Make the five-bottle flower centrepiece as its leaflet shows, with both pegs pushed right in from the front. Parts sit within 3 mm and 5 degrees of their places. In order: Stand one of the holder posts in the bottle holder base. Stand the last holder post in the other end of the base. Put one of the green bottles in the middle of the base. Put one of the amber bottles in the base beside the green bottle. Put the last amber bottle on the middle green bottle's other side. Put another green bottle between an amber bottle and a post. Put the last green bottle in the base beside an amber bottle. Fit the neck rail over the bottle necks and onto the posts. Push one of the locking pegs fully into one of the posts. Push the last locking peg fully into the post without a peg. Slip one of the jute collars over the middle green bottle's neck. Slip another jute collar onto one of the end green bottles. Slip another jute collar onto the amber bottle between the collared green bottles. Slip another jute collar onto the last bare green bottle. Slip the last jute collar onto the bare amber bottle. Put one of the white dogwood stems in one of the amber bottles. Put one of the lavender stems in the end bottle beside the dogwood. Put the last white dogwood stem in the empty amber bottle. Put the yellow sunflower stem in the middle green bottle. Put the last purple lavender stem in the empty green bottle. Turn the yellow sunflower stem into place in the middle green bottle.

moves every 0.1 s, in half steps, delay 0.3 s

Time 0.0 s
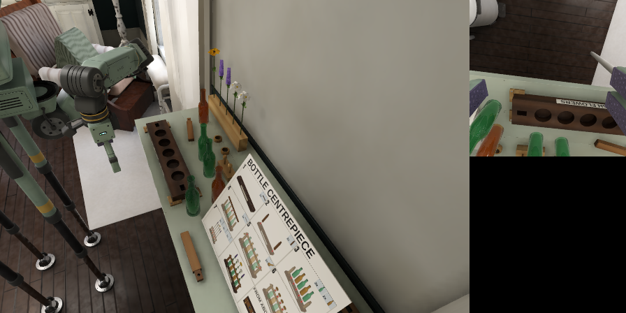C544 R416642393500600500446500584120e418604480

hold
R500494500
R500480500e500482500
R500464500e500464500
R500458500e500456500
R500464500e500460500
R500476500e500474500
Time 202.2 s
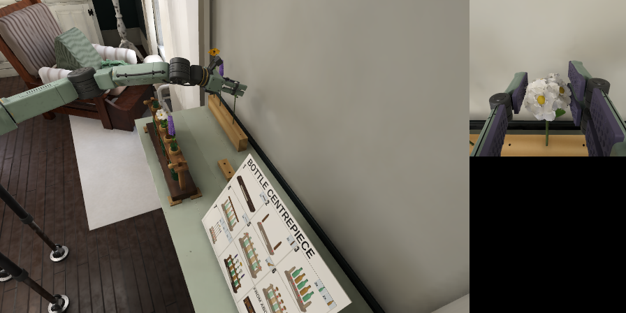C544 R510631485582541539543501410044e372627471

R494434498
R484434497
R459438489502496500500
R432442478500494500500
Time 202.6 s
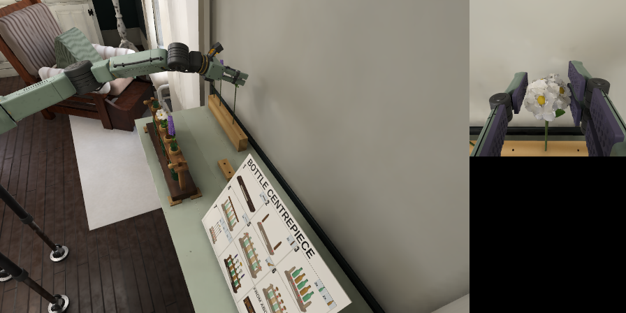C544 R510617485583541539542500409044e373621468

R412448472500492500500e443466542
R402454469498490502500
R398456467498488502500
R398458467498486502500
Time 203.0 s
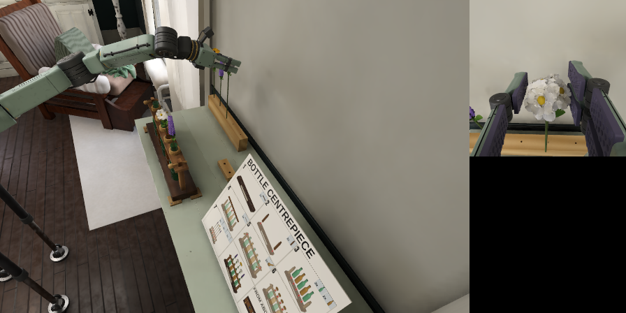C544 R499604482582540541545501411044e368615471

R398458467500486502500
R398458467500486502500
R396456467498486502500e453456509
R396456467498486502500
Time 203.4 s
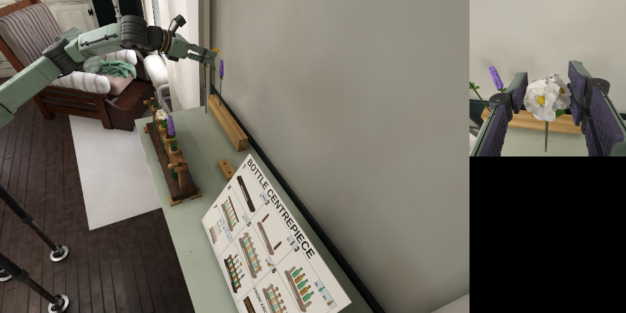C544 R478595475578540548552500415044e356608479

R398456467500488500500
R404460468500490500500
R412470472498492502500
R426482477498492502500
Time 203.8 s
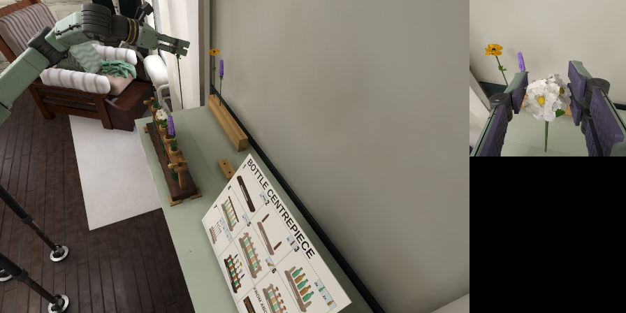C544 R456585467573540555560501420044e346600481

R453504485
R478520493
R494518498
hold
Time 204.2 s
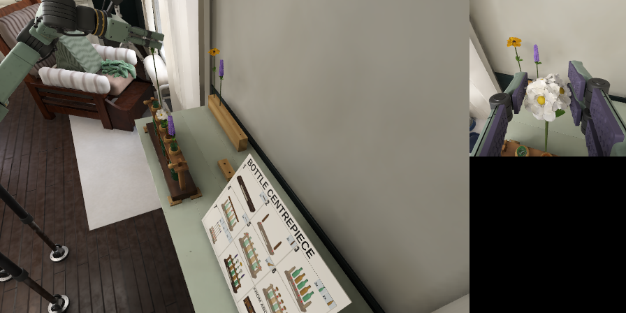C544 R439580462570540558564500423044e338595483

R500500500
hold
hold
hold
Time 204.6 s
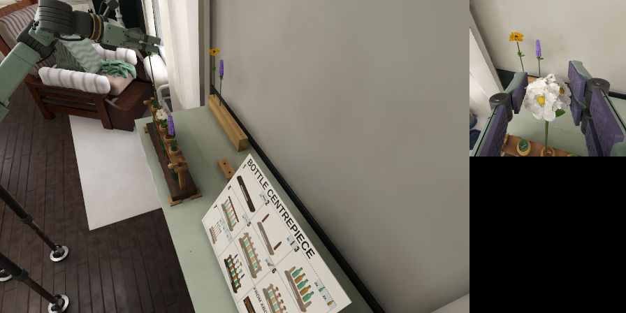C544 R437583461570541559564500423044e337596483

R504502496
R508506493
R508510493
R502516498
R500534500
R500554500e491520513
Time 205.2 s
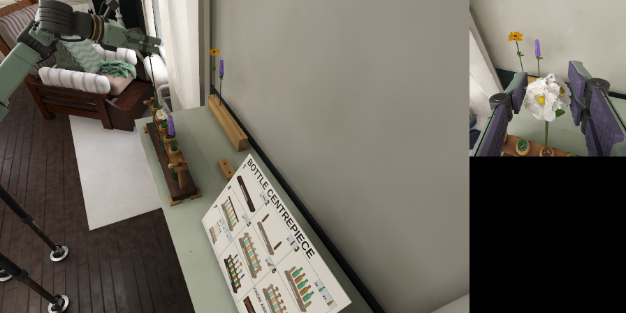C544 R438583461570541559564500423044e338596483

R500576500
R500590500
R500602500
R500606500
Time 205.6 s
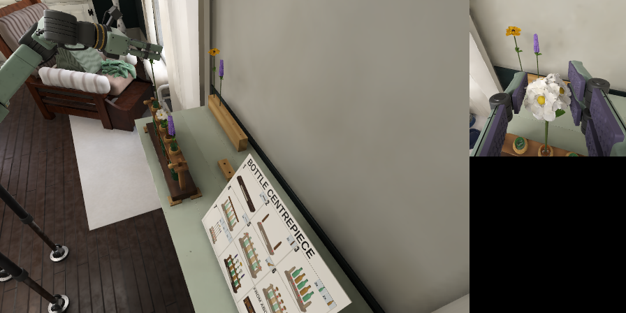C544 R438590460570541559564500423044e337599485

R500596500
R500582500
R500566500
R500548500
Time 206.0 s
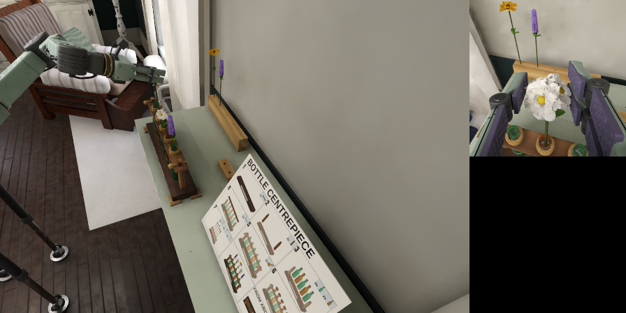C544 R438611460570540559564500423044e336609489

R498532500
R500518500
R500508500
hold
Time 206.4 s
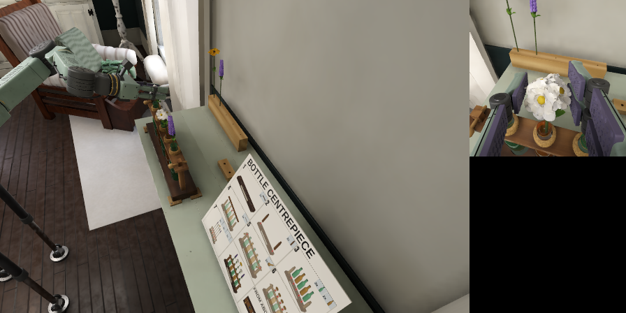C544 R439625460570541559564500423044e336615490

hold
R500502500500500500526
hold
hold
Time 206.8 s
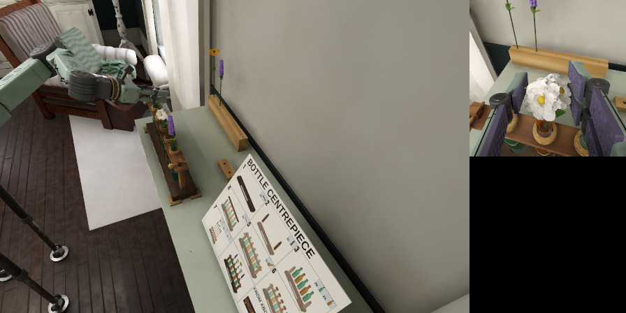C544 R438628460570541559564500423044e336617491

hold
hold
hold
R491498493
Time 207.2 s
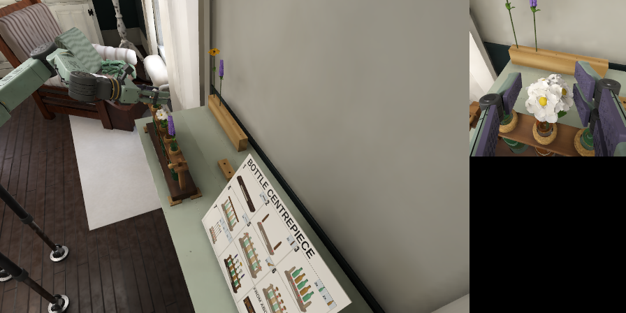C544 R438628460570541559564500423062e336617491

R477498480
R462500466
R453500461e496478496
R457496463e489454493
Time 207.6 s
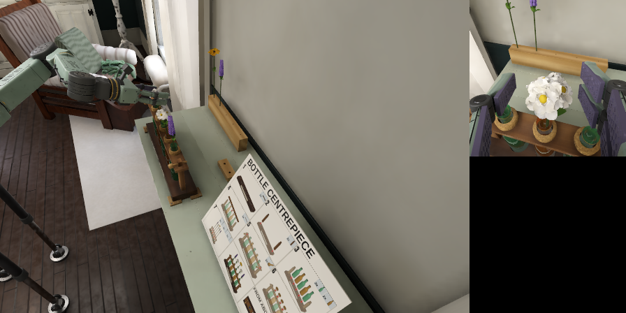C544 R437628459570541559564500423070e336617491

R468486472e489450491
R489468485500500500460e495462490
R512448499498500500460
R531438512498500502460
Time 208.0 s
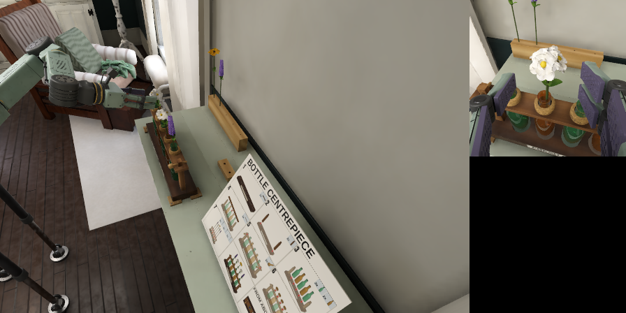C544 R428627452570540559564500423070e334612490

R540438523500500502462
R545450537
R548464551
R549482567
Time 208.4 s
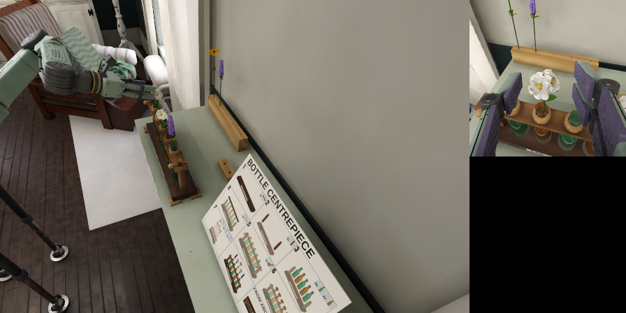C544 R432616452570541558564500423052e335605488

R547500577
R546516585
R544528589
R544534595
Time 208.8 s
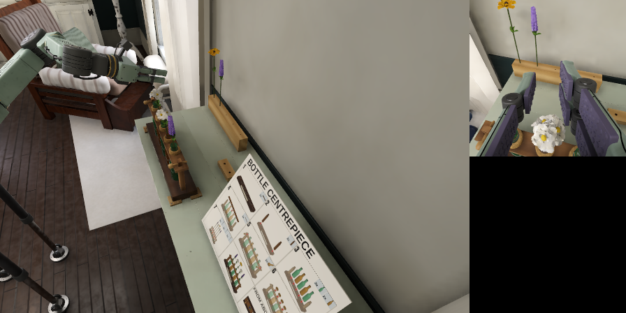C544 R441610464570541559564501423026e335604488

R545536597500500498500e491532511
R544536595
R544536595
R544538595
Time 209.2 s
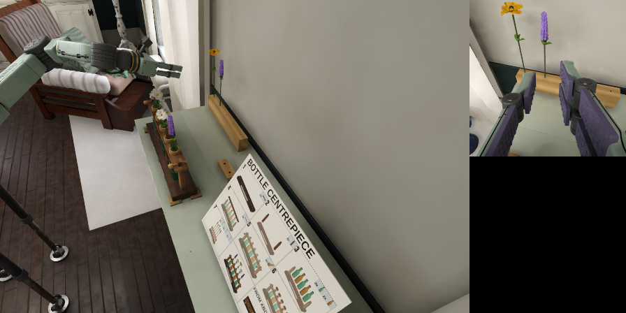C544 R450614480570541559564501423026e333611490

R544538595
R542536593
R542536591
R542532583
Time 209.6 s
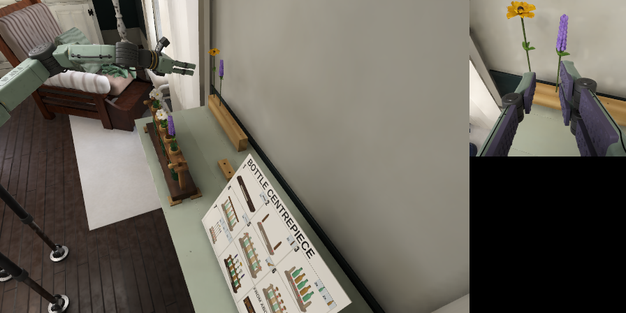C544 R461623503570541559564500424026e333618492

R539526572
R534518554
R528510536
R519504521
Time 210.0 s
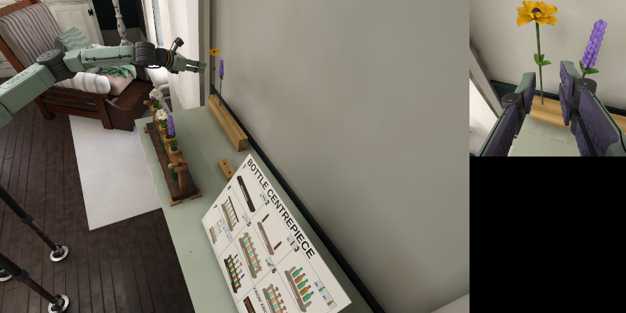C544 R470629521570541559564500423026e338623491

R509502507
R502502500
hold
hold
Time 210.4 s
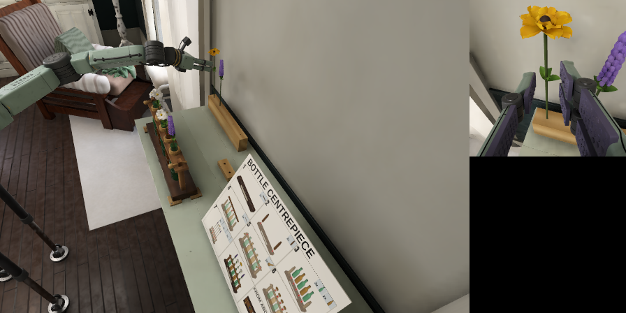C544 R475631528570541559564500423026e344625489

R513500513e512492493
R526500528498500498500
R534500532
R532502528
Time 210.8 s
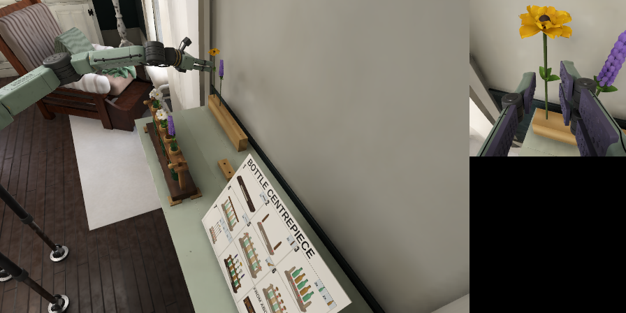C544 R475631528570541559564500423026e344625489

R523500518
R515500513500500500474
R509500507
R506500504
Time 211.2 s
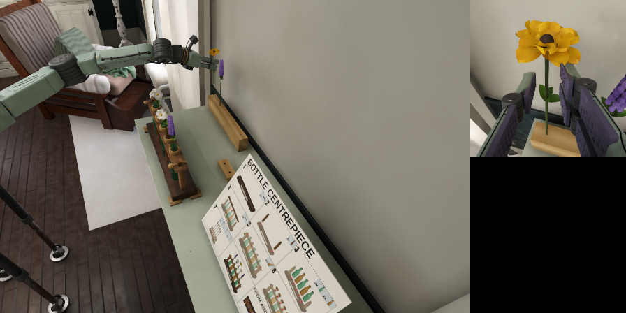C544 R482631534570541558564499423026e350624486

R502500504
hold
hold
hold
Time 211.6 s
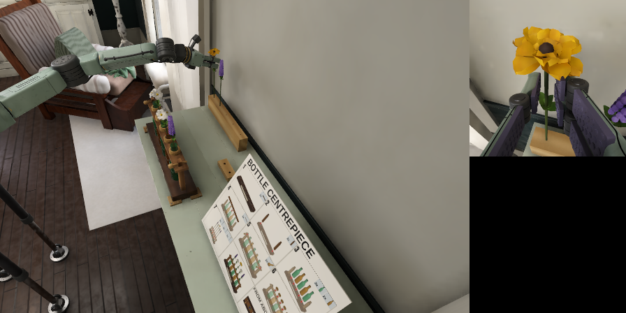C544 R484631536570541558564499423011e353624484

hold
hold
R500480500
R500456500
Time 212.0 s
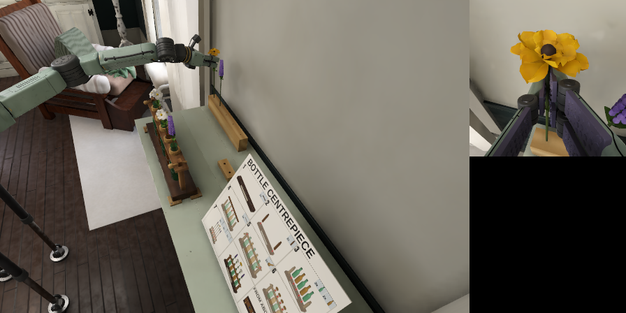C544 R484631536570541558564499423002e353624484

R500434498
R500430498
R500432494
R493436488e495464492
R483442463500502498500
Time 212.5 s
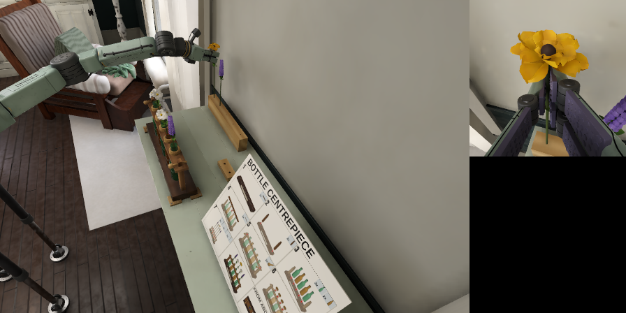C544 R483623536570541558564499423002e355620483

R472448438500504500500
R462458416500506500500
R458464407500508502500
R455466401500508502500
